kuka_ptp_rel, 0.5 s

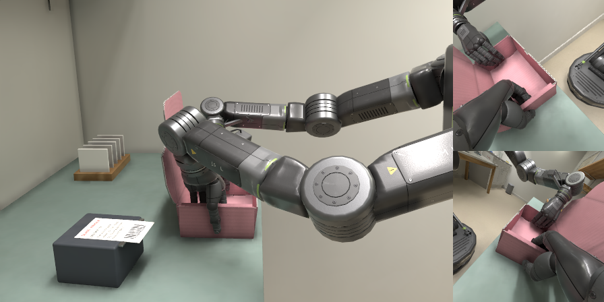R joints 70 22 -39 38 95 -99 -83, 575 -182 826, -16 22 -96, -7 97 24, 4, tips 16 40 121, 23 59 124, 4 60 124, -12 61 120, -27 62 109. L joints 71 7 -48 55 70 -97 -51, 552 45 825, -15 25 -96, 4 97 25, 4, tips 16 -39 123, 23 -59 125, 4 -58 124, -13 -55 122, -28 -57 109. Torso joints 232. Base. Camera 417 780 1200, 15 -95 -28, -99 -15 -1

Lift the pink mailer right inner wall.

R: PTP_REL {A1 -0.94, A2 2.25, A3 -2.39, A4 11.32, A5 -4.73, A6 3.38, A7 6.40}
R: GRIP(2.7)
R: SET_thumb({thumb_x -1.1, thumb_y -28.3, thumb_z 14.1})
R: SET_index({index_x 2.6, index_y 19.9, index_z 9.1})
R: SET_middle({middle_x -0.3, middle_y 11.0, middle_z 5.0})
R: SET_ring({ring_x -0.5, ring_y 5.8, ring_z 2.0})
R: SET_little({little_x -0.9, little_y 4.1, little_z 0.8})
L: PTP_REL {A1 -0.02, A2 0.02, A3 0.00, A4 0.07, A5 0.00, A6 -0.01, A7 0.03}
L: GRIP(0.6)
L: SET_ring({ring_x 0.5, ring_y 1.1, ring_z -1.0})
